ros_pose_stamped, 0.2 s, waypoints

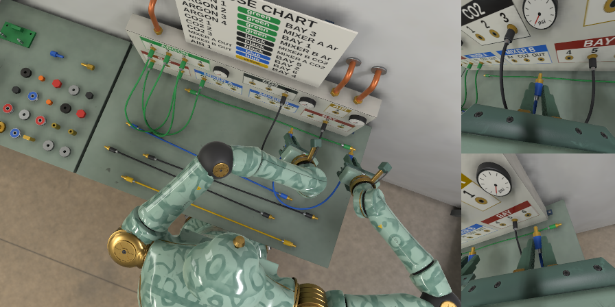R 533 -273 977, 64 19 -74, 1 -97 -24, 15. L 533 -70 973, 64 38 -67, 1 -87 -49, 15. Base. Camera 254 35 2072, 15 5 -99, 35 -94 0
right_pose: {position: {x: 0.5327, y: -0.2726, z: 0.9773}, orientation: {x: -0.932, y: 0.037, z: -0.340, w: 0.116}}
right_gripper: {position: 0.0145}
left_pose: {position: {x: 0.5329, y: -0.0701, z: 0.9732}, orientation: {x: -0.909, y: 0.081, z: -0.330, w: 0.239}}
left_gripper: {position: 0.0146}
base: {forward: 0.0000, left: 0.0000, turn_left: 0.000}

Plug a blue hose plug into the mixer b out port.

right_pose: {position: {x: 0.5510, y: -0.2496, z: 0.9418}, orientation: {x: -0.932, y: 0.039, z: -0.341, w: 0.120}}
right_gripper: {position: 0.0005}
left_pose: {position: {x: 0.5521, y: -0.0524, z: 0.9399}, orientation: {x: -0.908, y: 0.083, z: -0.330, w: 0.245}}
left_gripper: {position: 0.0000}
base: {forward: 0.0001, left: 0.0000, turn_left: 0.000}
